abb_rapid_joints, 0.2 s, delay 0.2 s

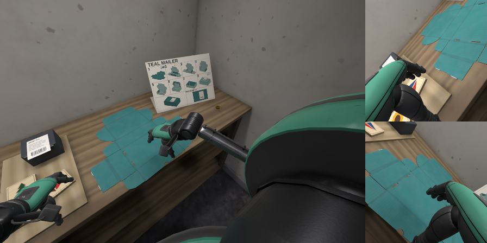R joints -6 37 -11 129 28 -66 12, 407 -184 976, 10 4 -99, 93 34 10, 96, tips 15 -12 123, 21 106 124, 4 106 125, -13 107 122, -28 104 102. L joints -3 33 -16 129 23 -69 14, 407 150 978, 9 -4 -99, -93 34 -10, 96, tips 15 12 123, 21 -106 124, 4 -106 125, -13 -107 122, -28 -104 102. Torso joints 391. Base. Head -35 43. Camera 73 -48 1454, 59 -42 -69, -58 -82 1
T_ROB_R: MoveAbsJ [-5.9,37.1,-11.0,128.8,28.2,-66.4,12.0], vmax, fine, tool0;
T_ROB_R: g_MoveTo 96.0;
T_ROB_R: Set_thumb [15.0,-12.0,123.1];
T_ROB_R: Set_index [21.1,105.7,124.2];
T_ROB_R: Set_middle [4.0,106.3,125.3];
T_ROB_R: Set_ring [-12.5,106.7,121.6];
T_ROB_R: Set_little [-28.2,104.4,102.2];
T_ROB_L: MoveAbsJ [-2.6,32.9,-16.3,128.9,23.1,-69.4,14.1], vmax, fine, tool0;
T_ROB_L: g_MoveTo 96.0;
T_ROB_L: Set_thumb [15.1,12.0,123.1];
T_ROB_L: Set_index [21.1,-105.7,124.2];
T_ROB_L: Set_middle [4.0,-106.3,125.3];
T_ROB_L: Set_ring [-12.5,-106.9,121.6];
T_ROB_L: Set_little [-28.1,-104.5,102.2];
Set_torso [390.9];
Set_base [0.0,0.0,0.0];
Set_head [-35.4,43.0];

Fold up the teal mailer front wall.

T_ROB_R: MoveAbsJ [-5.8,37.0,-11.2,128.8,28.0,-66.6,12.1], vmax, fine, tool0;
T_ROB_R: Set_ring [-12.6,106.7,121.6];
T_ROB_L: MoveAbsJ [-2.7,33.0,-16.1,128.8,23.3,-69.3,14.0], vmax, fine, tool0;
Set_base [-3.1,-88.8,1.7];
